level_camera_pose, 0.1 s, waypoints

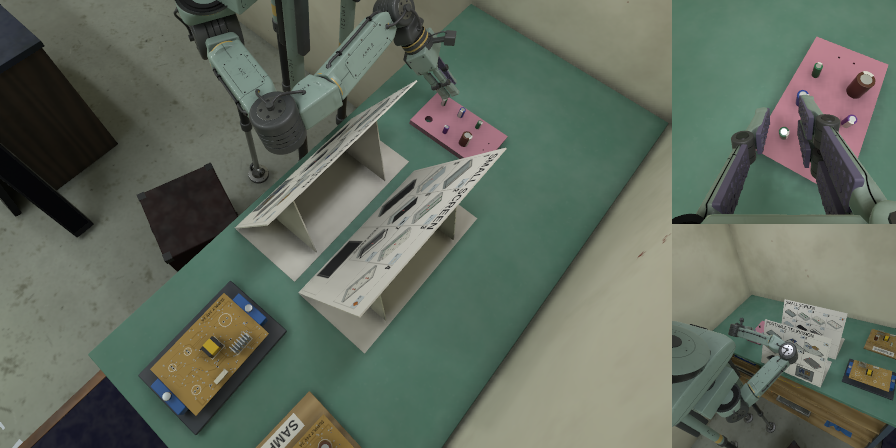R 308 837 737, 67 72 -17, -24 -1 -97, 28. Base. Camera 925, 3 92 39, 100 -3 0
R577709434567572483476499403028 B500500500

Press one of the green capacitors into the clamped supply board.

hold
